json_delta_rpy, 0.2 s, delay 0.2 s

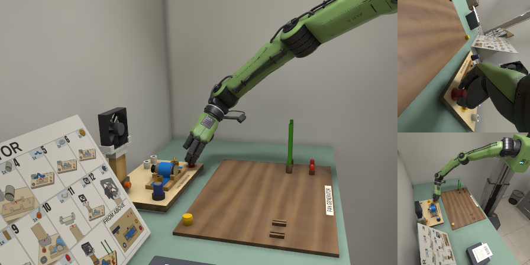R 169 -740 52, 19 -47 -86, 93 36 0, 20, tips 15 28 125, 24 62 126, 7 63 126, -10 41 66. Base. Camera 1007 -65 428, -76 -59 -27, -60 80 -3

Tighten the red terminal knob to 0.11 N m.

{"arm": {"position": {"x": 0.3, "y": 0.4, "z": 0.6}, "rotation": {"roll": 5.2, "pitch": 1.2, "yaw": -8.9}, "grip": 0.02, "thumb": {"thumb_x": 1.1, "thumb_y": 4.3, "thumb_z": -1.6}, "index": {"index_x": -0.1, "index_y": -1.8, "index_z": -0.7}, "middle": {"middle_x": -0.1, "middle_y": -1.9, "middle_z": -0.7}, "ring": {"ring_x": 0.0, "ring_y": 0.0, "ring_z": -1.1}}}
